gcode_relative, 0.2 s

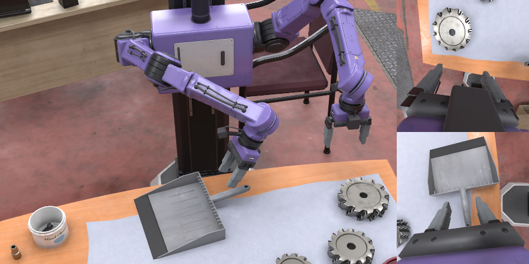R 564 16 858, 11 -47 -88, -98 -21 -1, 58. L 540 362 931, 0 0 -100, 0 -100 0, 94. Camera 1715 -152 2031, -76 6 -65, 11 99 -4

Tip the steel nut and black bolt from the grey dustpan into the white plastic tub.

T1 G91 G1 X-0.2 Y3.1 Z9.2 A1.0 B0.3 C-0.3 S58.3
